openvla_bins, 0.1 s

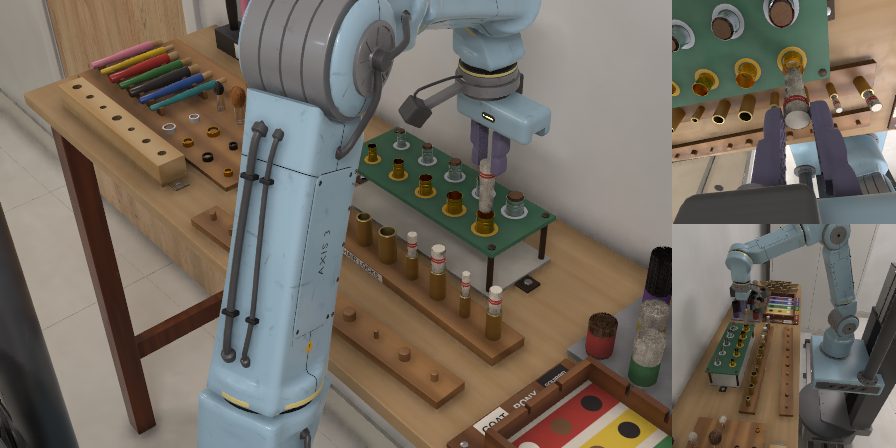R 169 -79 1083, 5 80 60, 62 44 -65, 18. Base. Camera 765, -5 -80 -60

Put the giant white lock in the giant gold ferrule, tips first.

129 136 134 128 128 128 49 128 128 128
